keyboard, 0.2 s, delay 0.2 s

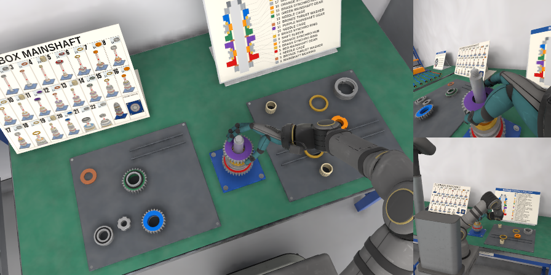R 42 848 354, -74 53 -43, -55 -11 83, 67, tips 13 1 105, 17 75 106, 3 87 105. Base. Camera 983, -5 91 42, 100 5 0

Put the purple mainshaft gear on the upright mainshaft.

> f11 x15
